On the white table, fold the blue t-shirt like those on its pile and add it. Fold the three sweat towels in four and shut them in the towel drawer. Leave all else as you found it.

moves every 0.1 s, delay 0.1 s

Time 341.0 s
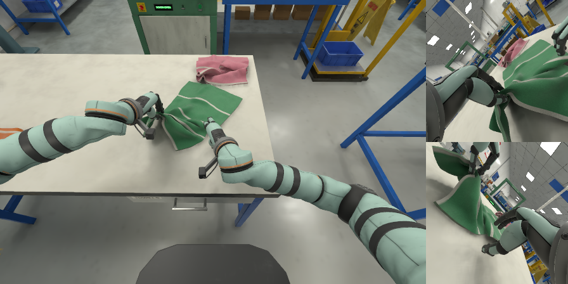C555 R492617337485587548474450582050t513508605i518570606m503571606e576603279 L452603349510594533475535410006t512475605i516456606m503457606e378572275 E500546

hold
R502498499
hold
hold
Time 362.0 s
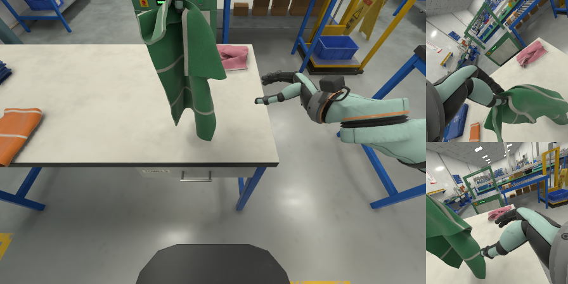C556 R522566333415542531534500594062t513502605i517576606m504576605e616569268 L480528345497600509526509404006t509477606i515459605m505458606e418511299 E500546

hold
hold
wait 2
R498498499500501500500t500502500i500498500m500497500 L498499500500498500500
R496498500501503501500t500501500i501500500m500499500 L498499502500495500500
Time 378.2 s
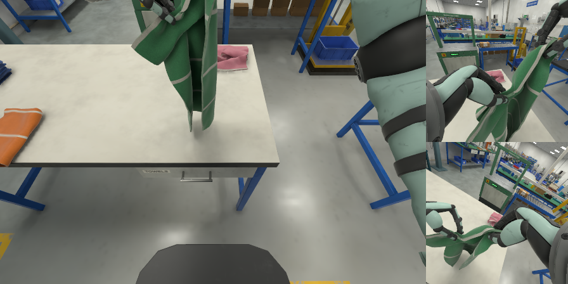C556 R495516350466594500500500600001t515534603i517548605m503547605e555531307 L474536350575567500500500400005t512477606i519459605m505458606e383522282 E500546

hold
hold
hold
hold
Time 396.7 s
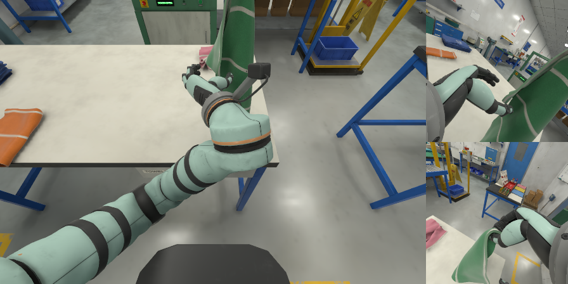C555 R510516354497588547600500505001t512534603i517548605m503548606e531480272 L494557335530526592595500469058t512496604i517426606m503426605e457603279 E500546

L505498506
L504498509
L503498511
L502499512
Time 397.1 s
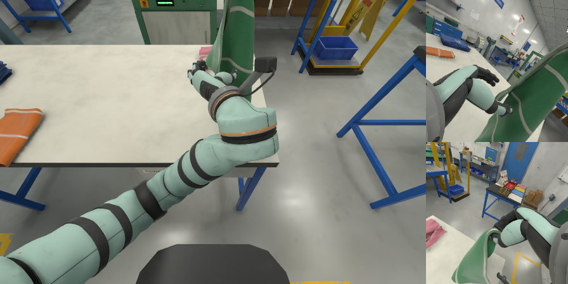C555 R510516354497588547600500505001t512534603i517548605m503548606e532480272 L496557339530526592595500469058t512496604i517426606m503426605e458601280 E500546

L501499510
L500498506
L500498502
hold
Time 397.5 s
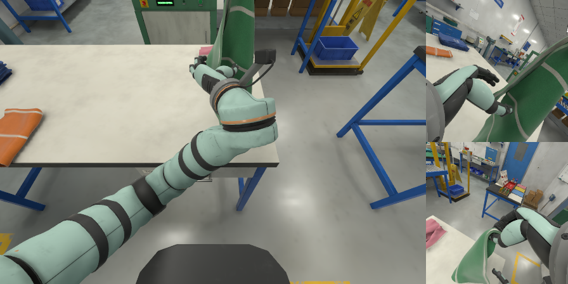C555 R510516354497588547600500505001t512534603i517548605m503548606e532480272 L497557343530526592595500469058t512496604i517426606m503426605e458599282 E500546

hold
hold
Lt500496500i500502500m500503500
Lt500494500i500504500m500505500
Lm500505500
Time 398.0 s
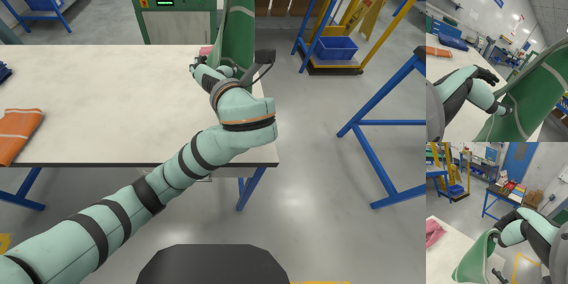C555 R510516354497588547600500505001t512534603i517548605m503548606e532480272 L497557343530526592595500469057t512496604i517426606m503426605e457599282 E500546

Lt500495500i500504500m500505500
Lt500495500i500504500m500505500
Lt500495500i500504500m500505500
Lt500496500i500504500m500505500
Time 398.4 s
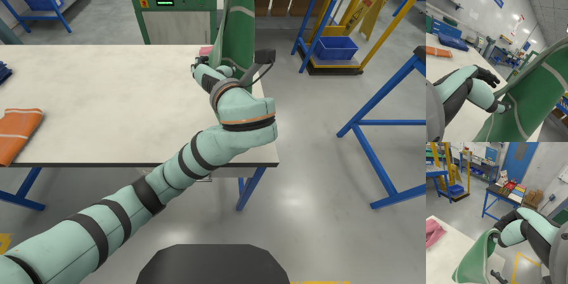C555 R510516354497588547600500505001t512534603i517548605m503548606e532480272 L497557343530526592595500469045t513489604i517431606m503432605e457599282 E500546

Lt500496500i500505500m500505500
Lt500496500i500505500m500505500
Lt500496500i500506500m500505500
Lt500496500i500506500m500505500
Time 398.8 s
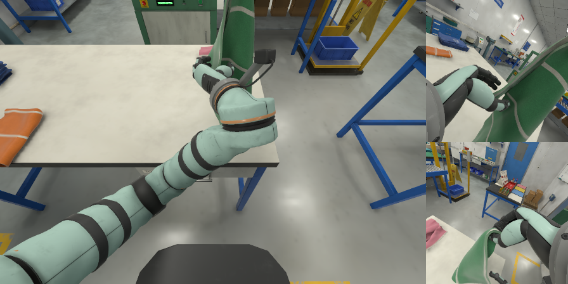C555 R510516354497588547600500505001t512534603i517548605m503548606e532480272 L497557343530526592595500469035t513485604i517436606m503438605e457599282 E500546

Lt500496500i500506500m500505500
Lt500496500i501506500m500505500
Lt500496500i501506500m500505500
Lt500496500i500506500m500505500
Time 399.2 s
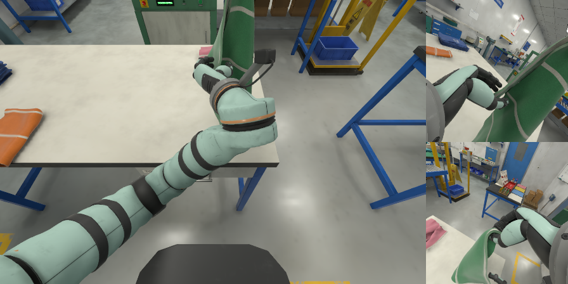C555 R510516354497588547600500505001t512534603i517548605m503548606e532480272 L497557343530526592595500469024t513480604i517443606m503444605e457599282 E500546

Lt500496500i500506500m500505500
Lt500496500i500506500m500505500
Lt500496500i500506500m500505500
Lt500496500i500507500m500505500
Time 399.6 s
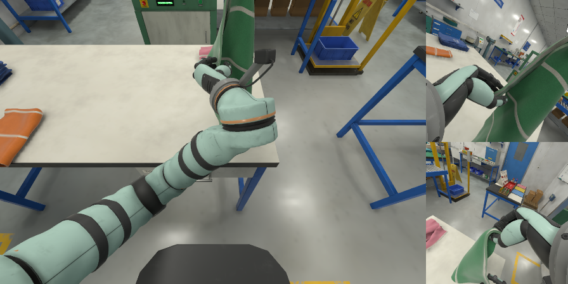C555 R510516354497588547600500505001t512534603i517548605m503548606e532480272 L497557343530526592595500469013t513476604i518450606m503450605e457599282 E500546

Lt500495500i500507499m500505500
Lt500495500i500507498m500505500
Lt500495500i500506498m500505500
Lt500494500m500506500
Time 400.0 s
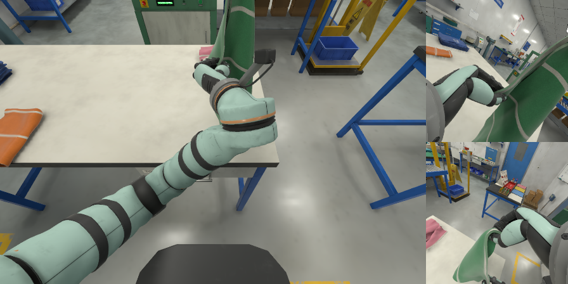C555 R510516354497588547600500505001t512534603i517548605m503548606e532480272 L497557343530526592595500469003t513472605i518457606m503456606e457599282 E500546

Lt500493500
Lt500492498i499503499m500503499
Lt501484495i498509497m501505497
Lt502478491i498514494m501508495
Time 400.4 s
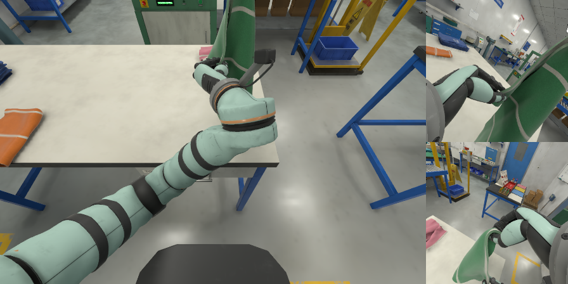C555 R510516354497588547600500505001t512534603i517548605m503548606e532480272 L497557343530526592595500469001t513471606i519457606m503459607e457599282 E500546

Lt502477491i498515494
Lm501508496
Lm501508496
hold
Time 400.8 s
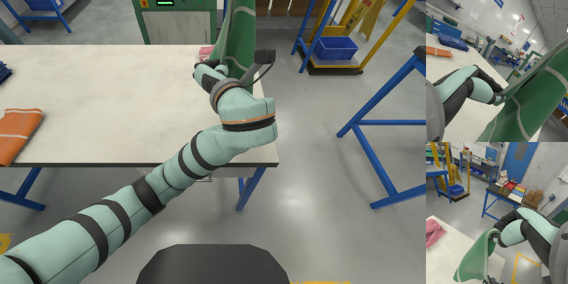C555 R510516354497588547600500505001t512534603i517548605m503548606e532480272 L497557343530526592595500469000t512471606i516459605m504460606e457599282 E500546

hold
hold
hold
hold
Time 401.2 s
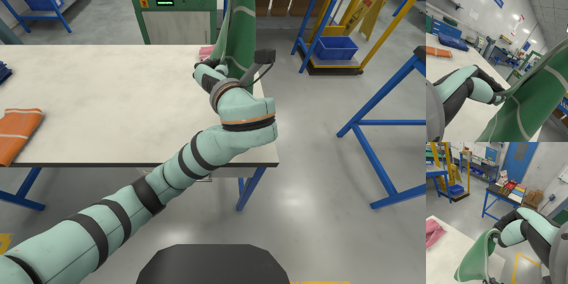C555 R510516354497588547600500505001t512534603i517548605m503548606e532480272 L497557343530526592595500469000t512471606i517459605m505460606e457599282 E500546

hold
hold
hold
hold
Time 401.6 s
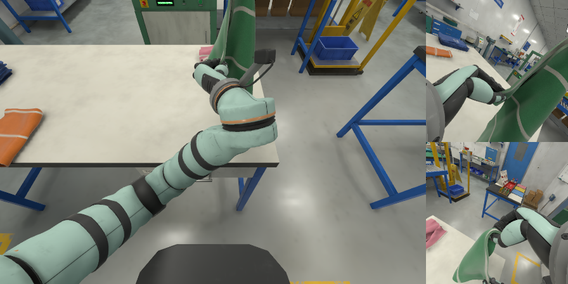C555 R510516354497588547600500505001t512534603i517548605m503548606e532480272 L497557343530526592595500469000t512471606i517459605m505460606e457599282 E500546

hold
hold
hold
hold
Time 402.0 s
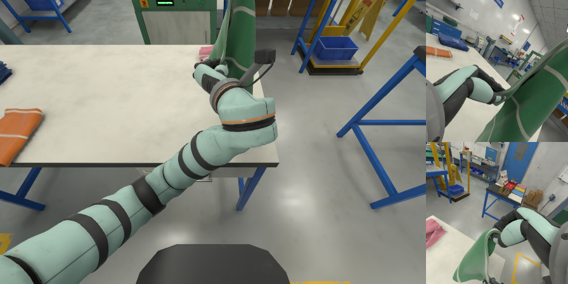C555 R510516354497588547600500505001t512534603i517548605m503548606e532480272 L497557343530526592595500469000t512471606i517459605m505460606e457599282 E500546

hold
hold
hold
hold
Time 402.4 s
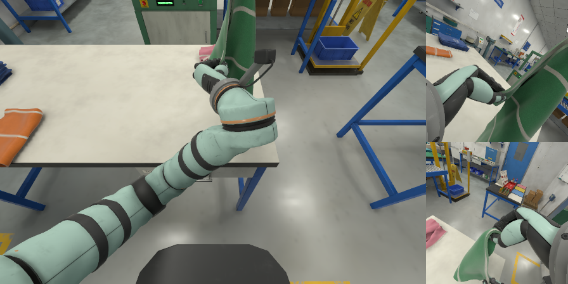C555 R510516354497588547600500505001t512534603i517548605m503548606e532480272 L497557343530526592595500469000t512471606i517459605m505460606e457599282 E500546

hold
hold
hold
hold
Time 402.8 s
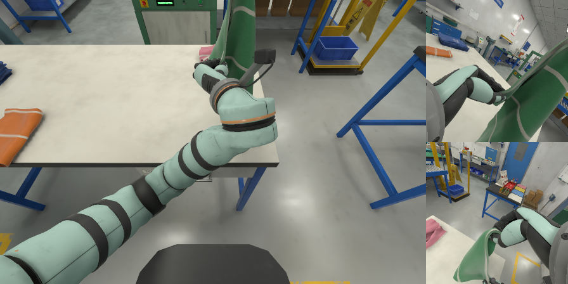C555 R510516354497588547600500505001t512534603i517548605m503548606e532480272 L497557343530526592595500469000t512471606i517459605m505460606e457599282 E500546

hold
hold
hold
hold
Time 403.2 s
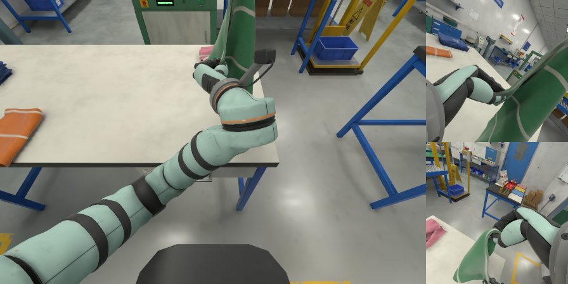C555 R510516354497588547600500505001t512534603i517548605m503548606e532480272 L497557343530526592595500469000t512471606i517459605m505460606e457599282 E500546

hold
hold
hold
hold
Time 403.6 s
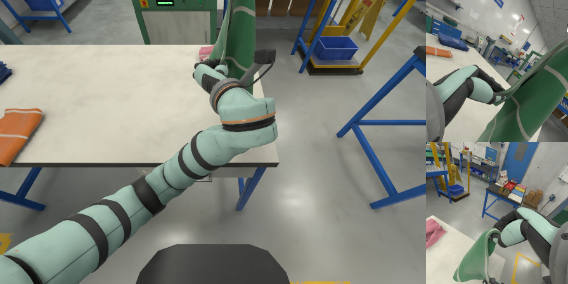C555 R510516354497588547600500505001t512534603i517548605m503548606e532480272 L497557343530526592595500469000t512471606i517459605m505460606e457599282 E500546

hold
hold
hold
R498499497499497500500 L495498499500502500500
R496500496499494499500 L489498498499505501500
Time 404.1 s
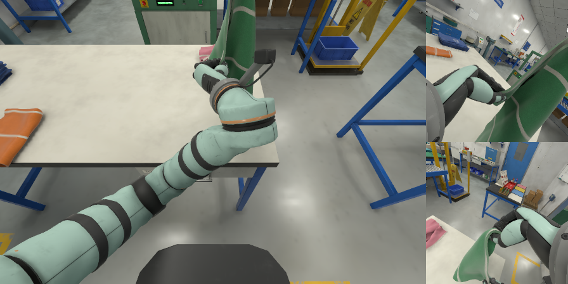C555 R510516354497588547600500505001t512534603i517548605m503548606e532480272 L497557343530526592595500469000t512471606i517459605m505460606e457599282 E500546

R494500495499491499500e512499504 L483498496499507501500
R491499493498489500500e518500507 L478498496499509501500
R490500493498487500500e518501507 L475498496498511501500
R491500494498485499500e516500505 L474497496498512501500
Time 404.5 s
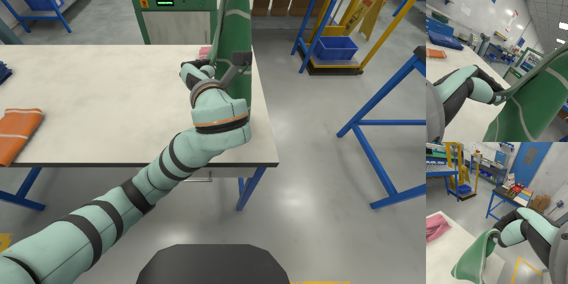C555 R507517352492589544598500518001t513534603i517548605m503548606e537479273 L490557342539528588591501459000t512471606i517459605m505460606e449602283 E500546

R491500493497485499500 L474496496498513501500
R491500493497485499500 L475495496498513501500
R493500493497485500500 L477495497498513502500
R494499494497485500500 L479496498498512502500
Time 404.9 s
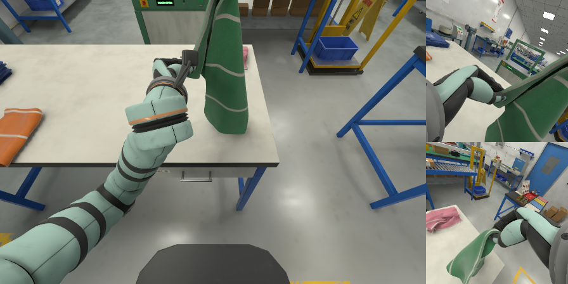C555 R502518350484591538591499541002t513534603i517548605m503548605e543478273 L479556340555531577581500442000t512471606i517459605m505460606e435604282 E500546

R495499495497485499500 L480495499498512502500
R496499495497485498500 L480495500497513503500
R496499495497485497500 L481493500497513504500
R496499495497485497500 L481492500497512505500e473489503
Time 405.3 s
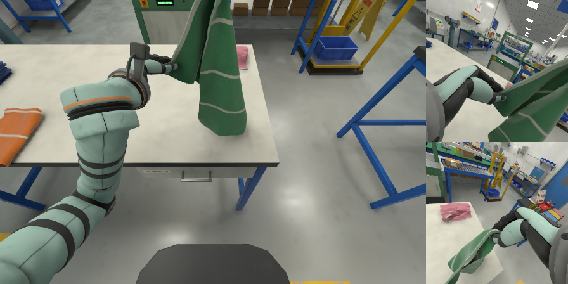C555 R500518348478593529580499561001t514534603i517548605m503547605e550479274 L470555340568536564568501427000t512471606i517459605m505460606e423604281 E500546

R497498496498485497500 L481491500497512506500
R497498496498485497500 L482489500497513506500
R497499496497485497500 L484488500497513506500
R498499496497485497500 L486488500497513506500
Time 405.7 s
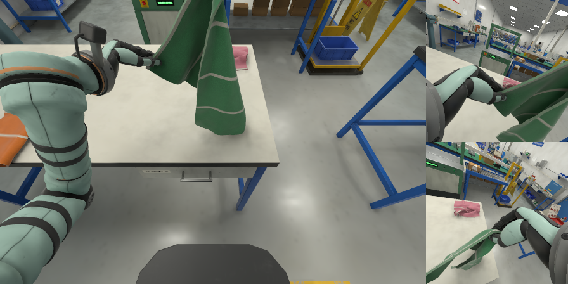C555 R498518346478595520563498577001t514534603i517548605m503547605e555480276 L462552340576545548553502415000t512471606i517459605m505460606e412599283 E500546

R499498496497485497500 L488488500497513505500
R499498496497485497500 L490487500497512505500
R500499495498486497500 L494486500497512507500
R500499495498488497500 L498485500497511508500
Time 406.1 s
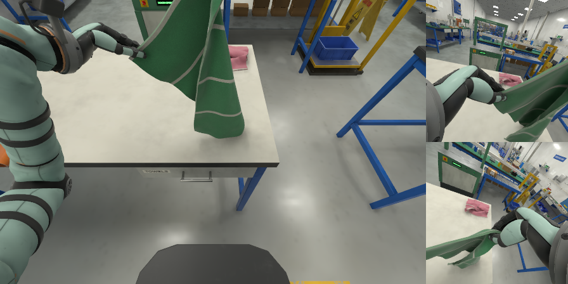C555 R496519344480597510541499591001t514534603i517548605m503547605e561483279 L456547340579555528533501405000t512471606i517459605m505460606e401588286 E500546

R502499494499490497500 L501484499498508510500e491471513
R504499494500492497500 L502482498499507513500e492466514
R507499494500493497500 L502480497499506515500e492462514
R509499494500493497500 L502478497499505515500e493459512
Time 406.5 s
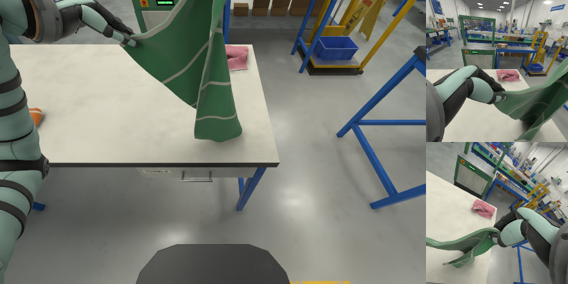C556 R497519342483598506528499596001t515534603i517548605m503547605e563484279 L456541340573567517521502402000t513471606i517459605m505461606e397577290 E500546

R509500493500493497500 L503477496499505514500e495459510
R510500493500493497500 L504477495499506514500e497460509
R511501492500493497500 L504479494499506514500e499462507
R511500492500493497500 L503481494499506514500e501464505
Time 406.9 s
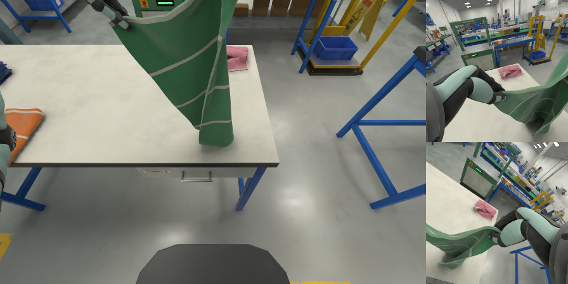C555 R501519340487599505517497598001t515534603i517548605m503547605e569485279 L456533338557582510512504401000t513471606i517459605m505461606e394558295 E500546

R511500491500493497500 L504484493499506515500e502467503
R511501489500494497500 L504488492499505514500e503471502
R510501487500496497500 L504491489500503513500e502474500
R509501484500497497500 L506494486500502512500e501476499
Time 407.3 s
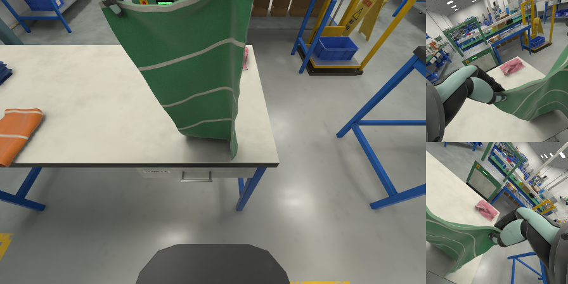C555 R506521336492600504506496600001t515534603i517548605m503547605e576486277 L457527335535593504502504400000t513471606i517459605m505461606e394540296 E500546

R509501479500497497500 L507495481500501511500
R509502474500498498500 L508495475501500511500
R510502470500499498500 L510495469501499511500e496463488
R510503467500499497500 L511496465500499511500e499461486
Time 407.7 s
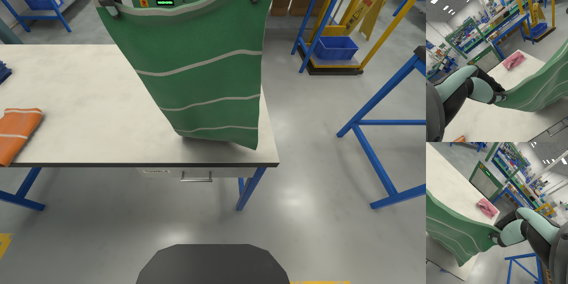C556 R509522327495600505503495600001t515534603i517548605m503547605e581485273 L459525328520598505500505400000t513471606i517459605m505461606e393530293 E500546

R509503466500499497500 L510497465500500510500e500463485
R508503469500499498500e511500490 L509498469500500509500e503466486
R506502476e510503497 L508498476500500507500e505472488
R504502483499499499500 L506498482499500505500e504479490
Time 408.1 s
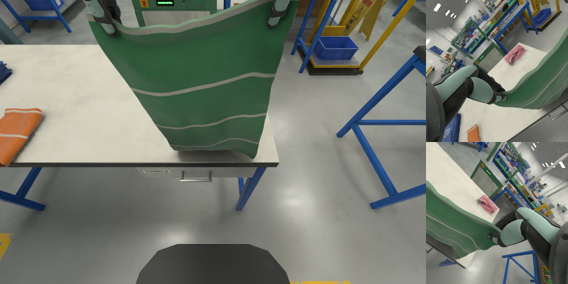C555 R513524314499600506501494600001t515534603i516548605m503547605e586484267 L463525314504600506500506400000t513471606i517459605m505461606e393512287 E500546

R502500491 L503498490e501489494
R500499497
hold
hold
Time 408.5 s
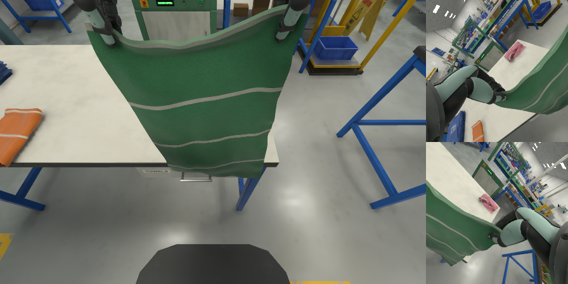C555 R514525309500600505500495600001t515534603i516548605m503547605e588484266 L464525309500600505500505400000t513471606i517459605m505461606e394506283 E500546

hold
B500503500
B500510500
B500519500
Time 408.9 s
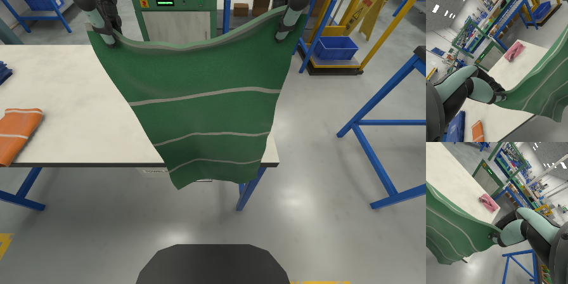C555 R514525309499600505500495600001t515534603i516548605m503547605e587484266 L464525309500600505500505400000t513471606i517459605m505461606e393506283 E500546

B500529500
B500538500
B499545500
B499552500
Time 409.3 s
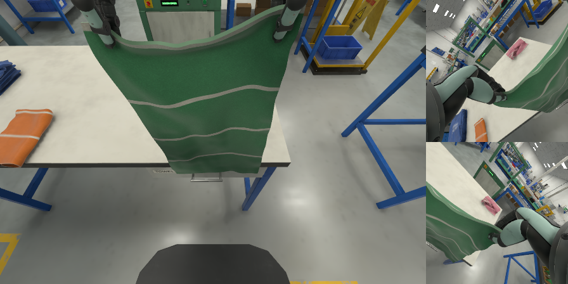C555 R514525309499600505500495600001t515534603i516548605m503547605e586484266 L464525309500600505500505400000t513471606i517459605m505461606e392506283 E500546

B500558500
B500562499
B500565499
B499567500
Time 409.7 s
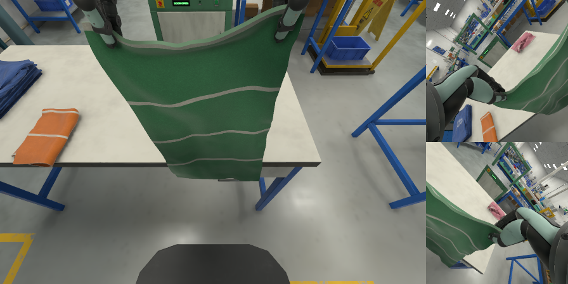C555 R514525309499600505500495600001t515534603i517548605m503547605e587484266 L464525309500600505500505400000t513471606i517459605m505461606e393506284 E500546

B499567500
L499498498501500500500 B500565500
B500562500
L502499499 B499558500
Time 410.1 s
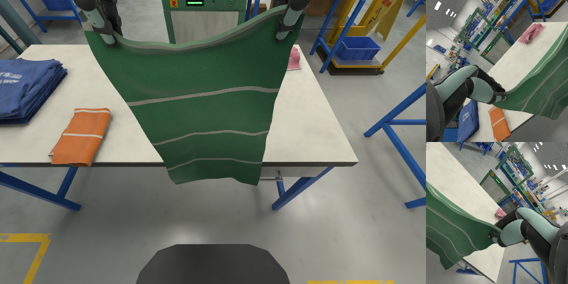C555 R514525309500600505500495600001t515534603i516548605m503547605e588484266 L464525309500600506500506400000t513471606i517459605m505461606e394506284 E500546

B500553500
B500546500
B500538500
B500530500
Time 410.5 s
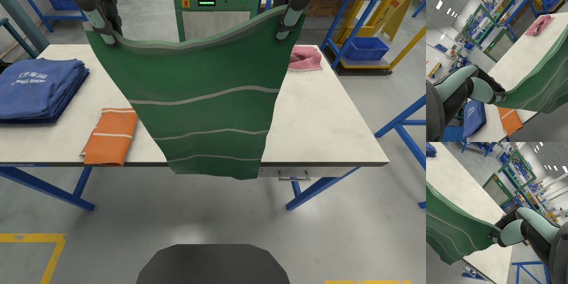C555 R515525309500600505500495600001t515534603i516548605m503547605e589484266 L464525309500600506500506400000t513471606i517459605m505461606e395506283 E500546

B500520500
B500510500
hold
hold
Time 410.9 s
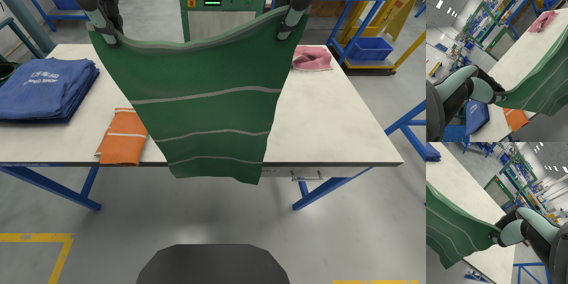C555 R515525309500600505500495600001t515534603i517548605m503547605e590484266 L465525309500600506500506400000t513471606i517459605m505461606e396506284 E500546

hold
hold
hold
hold
